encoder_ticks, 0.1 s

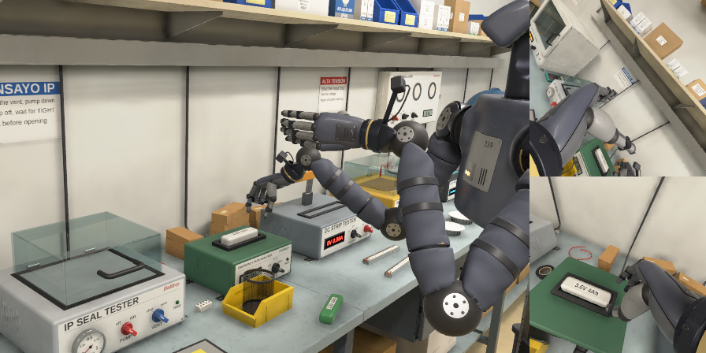R joints 18 14 22 104 8 -80 31, 571 -429 1091, 29 23 -93, 71 -70 5, 30, tips 15 15 124, 15 78 126, 6 44 75, -10 40 66, -21 39 59. L joints 39 15 -32 136 13 -67 116, 495 -21 1430, 34 -94 1, -94 -34 -1, 96, tips 15 12 123, 21 -106 124, 4 -106 125, -13 -107 122, -28 -104 102. Torso joints 896. Camera 678 1099 1568, -8 -97 -23, -100 7 5
2249,2208,2297,3228,2138,1132,2398,30,15,15,124,15,78,126,6,44,75,-10,40,66,-21,39,59,2488,2215,1686,3591,2199,1282,3362,96,15,12,123,21,-106,124,4,-106,125,-13,-107,122,-28,-104,102,896

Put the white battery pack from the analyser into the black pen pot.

2245,2203,2295,3215,2134,1151,2397,31,15,16,125,15,78,126,6,43,74,-10,40,66,-21,39,60,2488,2215,1685,3590,2198,1282,3362,96,15,12,123,21,-106,124,4,-106,125,-13,-107,122,-28,-104,102,896
